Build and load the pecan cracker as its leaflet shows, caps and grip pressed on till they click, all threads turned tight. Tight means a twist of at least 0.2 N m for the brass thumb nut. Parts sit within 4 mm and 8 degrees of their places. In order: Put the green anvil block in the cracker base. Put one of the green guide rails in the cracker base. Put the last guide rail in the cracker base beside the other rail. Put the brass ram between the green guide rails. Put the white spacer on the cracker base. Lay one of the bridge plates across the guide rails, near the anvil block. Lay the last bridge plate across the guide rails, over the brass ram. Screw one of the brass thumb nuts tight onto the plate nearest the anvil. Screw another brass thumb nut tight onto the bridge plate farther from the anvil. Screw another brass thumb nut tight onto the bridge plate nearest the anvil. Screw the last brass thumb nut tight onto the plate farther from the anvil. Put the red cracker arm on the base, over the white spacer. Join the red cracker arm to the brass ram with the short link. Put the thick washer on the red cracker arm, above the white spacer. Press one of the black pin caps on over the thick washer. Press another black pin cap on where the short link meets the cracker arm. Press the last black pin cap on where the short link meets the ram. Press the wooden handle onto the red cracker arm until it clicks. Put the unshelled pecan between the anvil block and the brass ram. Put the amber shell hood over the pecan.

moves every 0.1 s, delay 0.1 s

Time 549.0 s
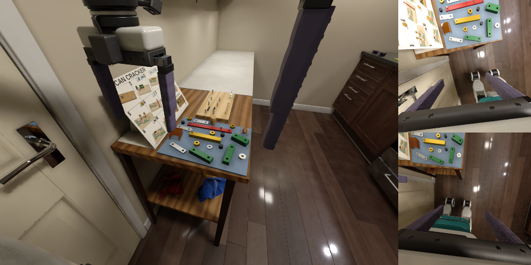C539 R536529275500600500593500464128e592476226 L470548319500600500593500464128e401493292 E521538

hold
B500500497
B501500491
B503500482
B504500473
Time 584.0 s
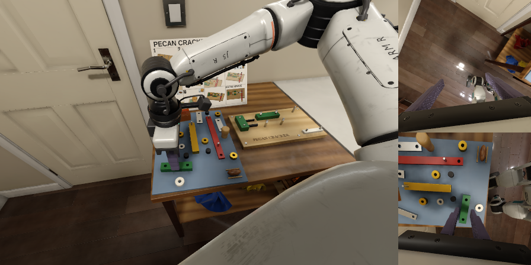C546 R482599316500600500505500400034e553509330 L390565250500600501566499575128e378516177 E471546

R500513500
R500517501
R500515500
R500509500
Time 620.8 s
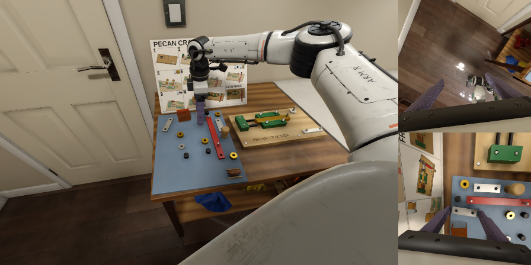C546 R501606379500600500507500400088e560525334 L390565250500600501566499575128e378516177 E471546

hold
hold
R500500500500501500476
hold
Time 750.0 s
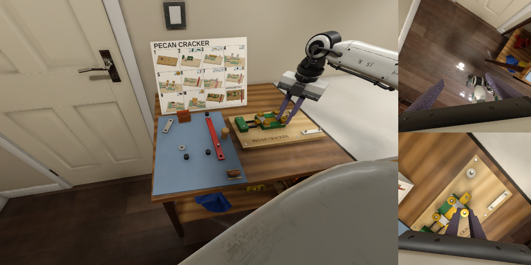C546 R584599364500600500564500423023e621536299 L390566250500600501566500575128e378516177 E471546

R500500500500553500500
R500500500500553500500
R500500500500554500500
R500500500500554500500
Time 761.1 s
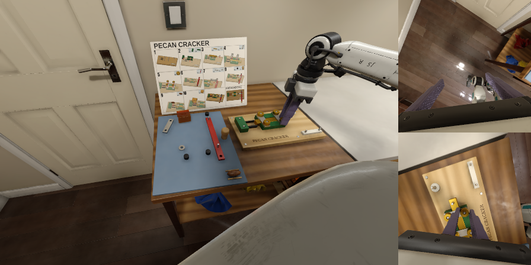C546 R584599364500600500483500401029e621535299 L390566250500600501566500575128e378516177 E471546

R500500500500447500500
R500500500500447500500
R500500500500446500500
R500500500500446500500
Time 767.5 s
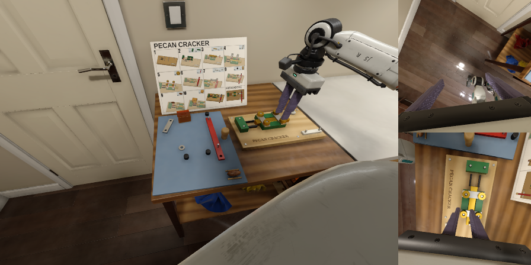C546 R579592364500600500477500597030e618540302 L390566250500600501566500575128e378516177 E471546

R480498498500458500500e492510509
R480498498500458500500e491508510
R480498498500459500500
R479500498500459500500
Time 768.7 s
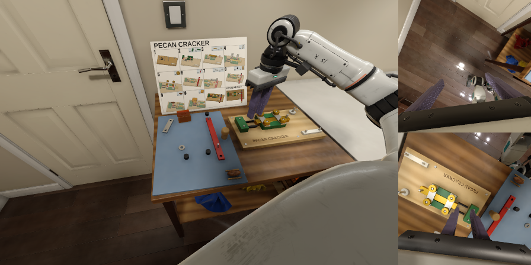C546 R551590362500600500418500443033e605547315 L390566250500600501566500575128e378516177 E471546

R479499498500459500500e489498509
R479500498500459500500e489496509
R479500498500458501500
R479500499500458501500e489497508
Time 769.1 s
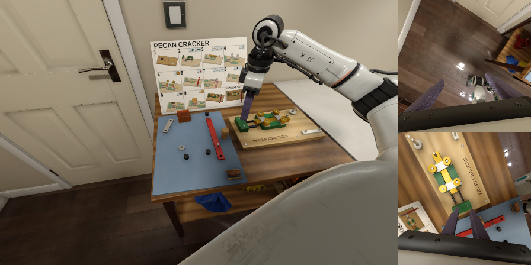C546 R542590361501600500468500405033e600546320 L390566250500600501566500575128e378516177 E471546

R479500499500459500500e487496509
R480500498500459500500e486497509
R480501498500458500500
R479500498500458500500e487495508
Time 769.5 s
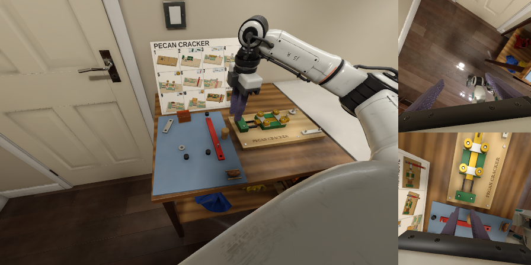C546 R533590360500600500531500405033e594545324 L390566250500600501566500575128e378516177 E471546

R480501498500459500500e486494508
R482501499500459500500e488499506
R483501499500459500500e487501506
R484501499500458500500e489500505
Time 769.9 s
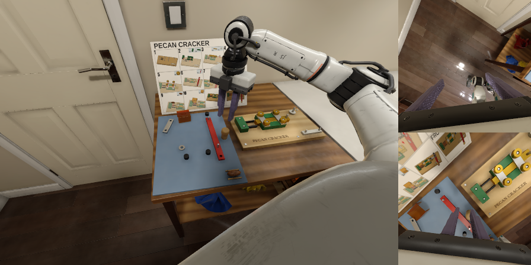C546 R524591360500600500582500443033e588544327 L390566250500600501566500575128e378516177 E471546

R485502499500461500500
R486502499500465500500
R489502499500473500500
R492503499500482501500
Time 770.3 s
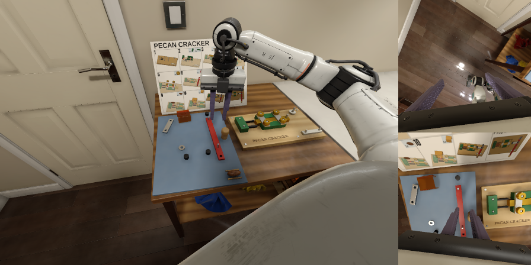C546 R517591359500600500600500500033e583544329 L390566250500600501566500575128e378516177 E471546

R494503500500490501500
R495504500
R496505499
R498506499
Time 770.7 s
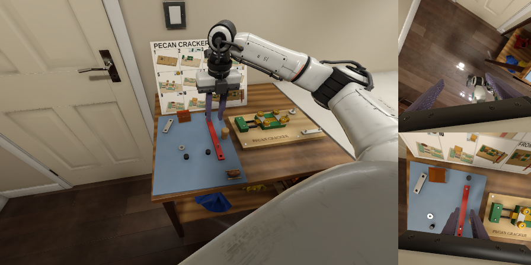C546 R514593359500600500598500518033e581544330 L390566250500600501566500575128e378516177 E471546

R500504500
hold
hold
R500500500
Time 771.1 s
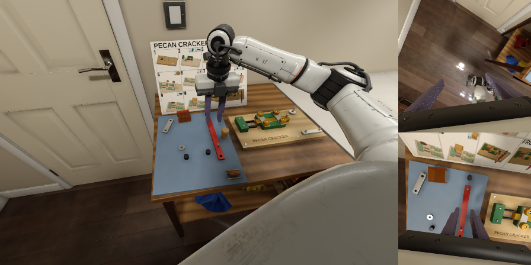C546 R514594359500600500598500517033e581545330 L390566250500600501566500575128e378516177 E471546

hold
R500502500
R500505500
R500511500
R500519501
R500523501
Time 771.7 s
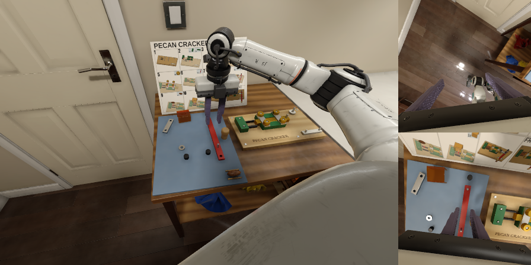C546 R514597359500600500598500517033e581546330 L390566250500600501566500575128e378516177 E471546

R500524500
R500520500
R500513500
R500507500
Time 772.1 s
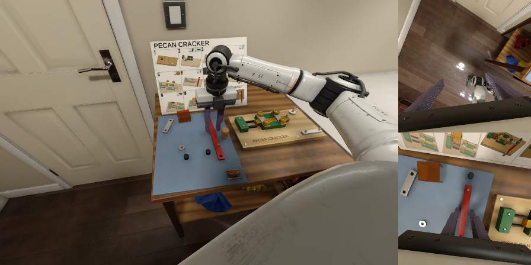C546 R514607359500600500598500517033e582549329 L390566250500600501566500575128e378516177 E471546

hold
hold
R500500501500500500476
hold
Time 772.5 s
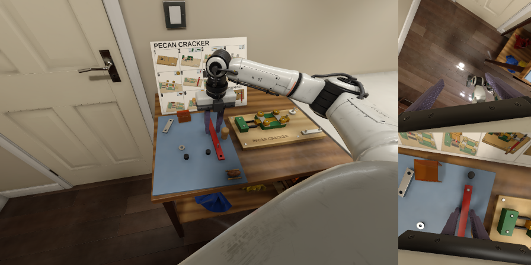C546 R514609359500600500598500517033e582550329 L390566250500600501566500575128e378516177 E471546

R500500500
hold
hold
hold
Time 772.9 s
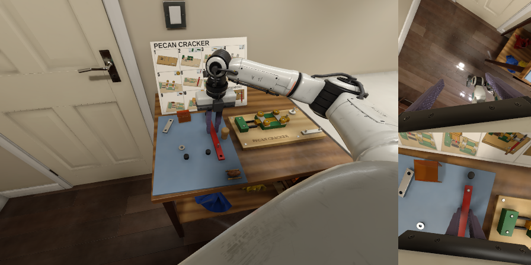C546 R514609359500600500598500517021e582550329 L390566250500600501566500575128e378516177 E471546

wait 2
R500495500
R500488500
R500476500
R501468500500501500500
R504467499500505499500
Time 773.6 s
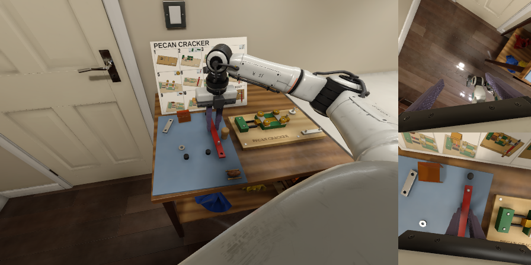C546 R514604359500600500598500517021e582548329 L390566250500600501566500575128e378516177 E471546

R509471499499511500500
R520478499499521500500
R530485498500529500500
R535490498500534500500
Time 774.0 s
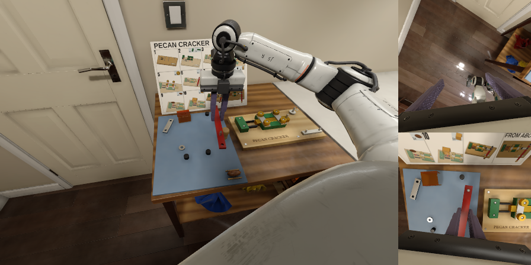C546 R519591359500600500600500498021e585544329 L390566250500600501566500575128e378516177 E471546

R538494498499538500500
R539497497499540500500
R540499497499540500500
R539499497499539500500
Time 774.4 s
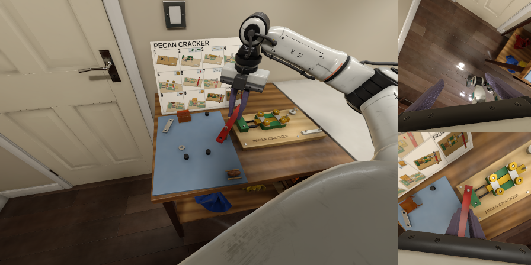C546 R535589358500600500583500444021e598542321 L390566250500600501566500575128e378516177 E471546

R539499497500539500500
R539499498500539499500
R539499498499539500500
R539499498499540500500
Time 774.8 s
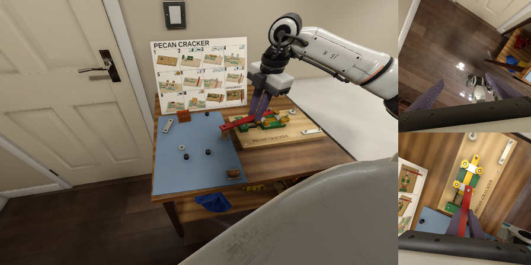C546 R553589357500600501536501407021e610540312 L390566250500600501566499575128e378516177 E471546

R539499498500540500500
R539499497500539500500
R539499497500539500500
R539499498500539500500
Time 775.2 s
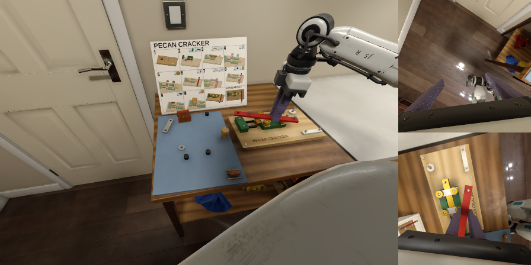C546 R571589356500600500474500403021e619536300 L390566250500600501566499575128e378516177 E471546

R540499497500539500500
R539499498500540500500e511493479
R539499498500539500500e509496481
R538499498501535500500
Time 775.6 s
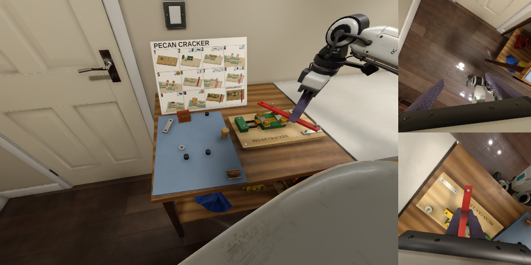C546 R588589355500600500423500436021e625532290 L390566250500600501566499575128e378516177 E471546

R536500498501530499500
R532501498500521499500
R527503498500512500500
R521505499500505500500
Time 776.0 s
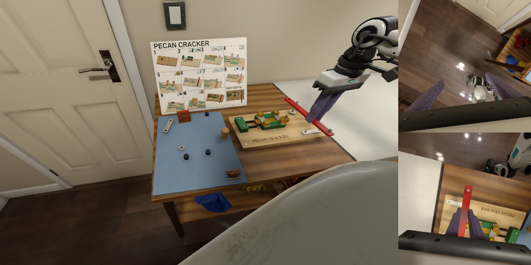C546 R601589352500600500403500477021e625529281 L387566246500600501565500576128e375516174 E471546

R514506499
R507506499
R502506500
R500506500501501500500
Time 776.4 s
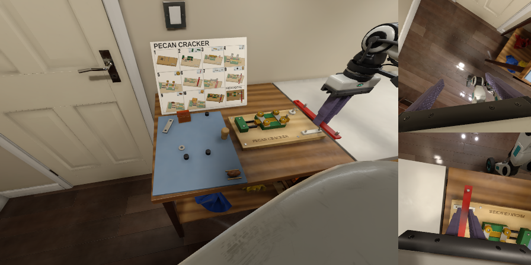C546 R608592351500600500402500481021e626528278 L387566246500600501565500576128e375516174 E471546

R499505500
hold
R500500500
hold
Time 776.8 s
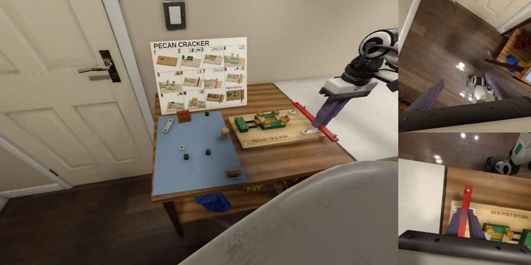C546 R608594351500600500402500482021e626528278 L387566246500600501565500576128e375516174 E471546

hold
hold
R500501500
R500503500
R500505500
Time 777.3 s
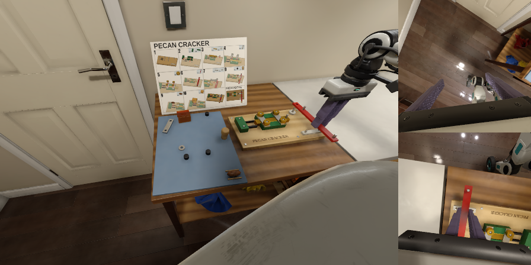C546 R608595351500600500402500482021e626528278 L387566246500600501565500576128e375516174 E471546

R500506500
R499505500
R499504500
R500503500
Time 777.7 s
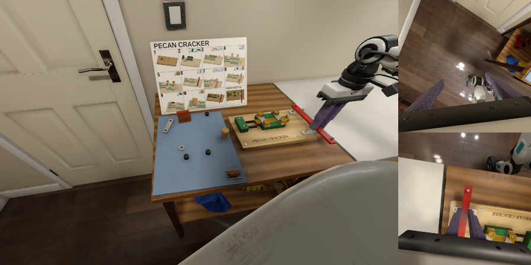C546 R608598351500600500402500482021e626528278 L387566246500600501565500576128e375515174 E471546

R500503500
hold
hold
hold
